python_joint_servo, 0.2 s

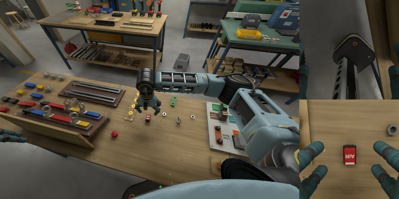R joints 74 36 -83 108 -111 93 7, 453 -107 962, 12 -7 -99, -45 -90 1, 62, tips 19 -40 131, 19 39 131, -19 40 131, -19 -40 131. L joints 132 99 -116 126 -86 106 -19, 336 399 1083, 0 0 -100, 68 -73 0, 112, tips 19 66 131, 19 -66 131, -19 -66 131, -19 66 131. Torso joints 752. Base. Head -16 50. Camera 127 -18 1448, 61 -18 -77, -28 -96 0
right.servo_j([1.292, 0.622, -1.446, 1.885, -1.935, 1.627, 0.130])
right.gripper.move(0.062)
right.move_thumb(0.019, -0.040, 0.131)
right.move_index(0.019, 0.039, 0.131)
right.move_middle(-0.019, 0.040, 0.131)
right.move_ring(-0.019, -0.040, 0.131)
left.servo_j([2.301, 1.736, -2.025, 2.194, -1.503, 1.854, -0.325])
left.gripper.move(0.112)
left.move_thumb(0.019, 0.066, 0.131)
left.move_index(0.019, -0.066, 0.131)
left.move_middle(-0.019, -0.066, 0.131)
left.move_ring(-0.019, 0.066, 0.131)
torso.move(0.752)
base.move(0.000, 0.000, 0.000)
head.move(-0.279, 0.877)

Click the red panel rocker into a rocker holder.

right.servo_j([1.253, 0.620, -1.475, 1.869, -1.982, 1.577, 0.127])
right.gripper.move(0.063)
right.move_ring(-0.019, -0.041, 0.130)
left.servo_j([2.301, 1.736, -2.025, 2.193, -1.503, 1.853, -0.326])
